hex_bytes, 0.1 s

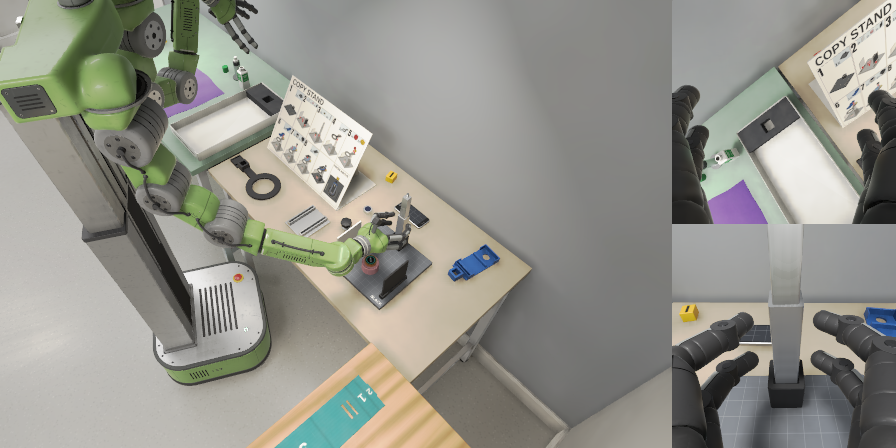R 184 1068 831, 72 25 65, 67 -1 -74, 46, tips 19 -31 147, 18 31 147, -18 31 146, -18 -31 147. L -282 763 1404, 56 79 26, 7 26 -96, 126, tips 18 74 147, 18 -74 147, -18 -74 147, -18 74 147. Base. Camera 1203, 0 79 62, 100 0 0

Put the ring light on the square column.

83F78A76C81D7D47CE9B58008008008008008008008008008008008007FB8027F8800800800000800800800800800800800800800800800800800800800
